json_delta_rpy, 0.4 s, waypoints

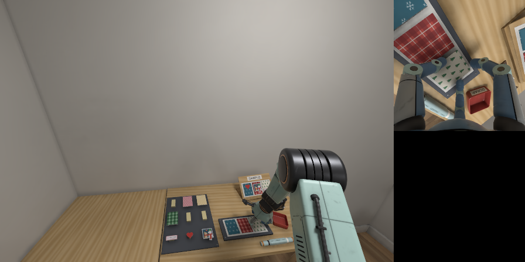R 443 -330 29, 33 -10 -94, 18 -97 17, 53, tips 0 -36 146, 27 16 145, -30 19 146. Base. Camera 57 175 739, 87 -35 -34, -37 -93 0

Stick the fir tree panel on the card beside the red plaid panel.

{"arm": {"position": {"x": 0.2, "y": -0.4, "z": -1.0}, "rotation": {"roll": -0.1, "pitch": 0.0, "yaw": 0.6}, "grip": 0.45, "thumb": {"thumb_x": 0.0, "thumb_y": -3.6, "thumb_z": 0.0}, "index": {"index_x": 6.6, "index_y": 3.7, "index_z": 1.1}, "middle": {"middle_x": -4.5, "middle_y": 0.9, "middle_z": 0.0}}, "base": {"forward": -0.5, "left": -0.4, "turn_left": 0.0}}
